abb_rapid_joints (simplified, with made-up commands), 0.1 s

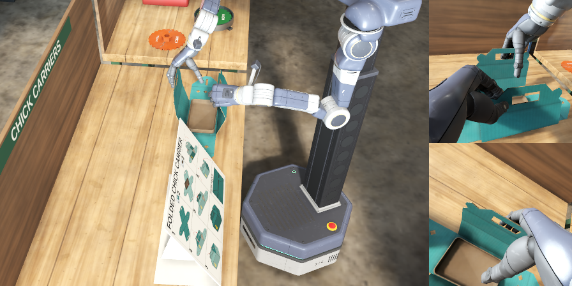R joints 40 85 -101 98 59 -69 95, 514 -130 1024, -12 28 -95, 88 -41 -24, 90, tips 15 -6 125, 21 99 125, 4 99 126, -13 100 122, -26 91 108. L joints -21 7 13 105 46 -73 -1, 430 -25 1026, -16 -67 -72, -91 38 -15, 0, tips 16 -42 123, 19 -54 125, 4 -51 124, -12 -48 121, -27 -50 109. Torso joints 697. Base. Camera 1032 1292 2199, -29 -65 -70, -92 38 3
T_ROB_R: MoveAbsJ [40.2,85.1,-101.1,98.0,59.4,-68.7,95.5], v10, fine, tool0;
T_ROB_R: g_MoveTo 90.4;
T_ROB_R: Set_thumb [15.5,-6.3,124.5];
T_ROB_R: Set_index [21.3,99.4,125.1];
T_ROB_R: Set_middle [4.0,98.9,125.6];
T_ROB_R: Set_ring [-12.6,99.6,121.7];
T_ROB_R: Set_little [-25.7,90.8,107.8];
T_ROB_L: MoveAbsJ [-20.7,7.0,13.2,105.0,46.1,-72.6,-1.5], v10, fine, tool0;
T_ROB_L: g_MoveTo 0.0;
T_ROB_L: Set_thumb [16.1,-41.6,122.8];
T_ROB_L: Set_index [19.2,-53.5,125.5];
T_ROB_L: Set_middle [4.1,-51.3,124.4];
T_ROB_L: Set_ring [-11.9,-47.6,121.3];
T_ROB_L: Set_little [-27.4,-49.8,109.3];
Set_torso [697.2];
Set_base [0.0,0.0,0.0];

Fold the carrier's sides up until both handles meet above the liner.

T_ROB_R: MoveAbsJ [42.6,85.3,-97.3,95.0,71.6,-71.1,86.6], v200, fine, tool0;
T_ROB_R: Set_thumb [15.5,-6.2,124.6];
T_ROB_R: Set_index [21.2,99.3,125.1];
T_ROB_R: Set_middle [4.1,98.7,125.6];
T_ROB_R: Set_ring [-12.5,100.0,121.3];
T_ROB_R: Set_little [-25.9,92.0,107.5];
T_ROB_L: MoveAbsJ [-21.3,7.4,12.8,103.7,45.4,-69.3,-0.8], v60, fine, tool0;
T_ROB_L: Set_thumb [13.1,-62.6,112.8];
T_ROB_L: Set_index [19.7,-33.4,115.7];
T_ROB_L: Set_middle [4.3,-48.9,123.1];
T_ROB_L: Set_ring [-11.6,-44.1,119.2];
T_ROB_L: Set_little [-27.1,-50.5,109.3];
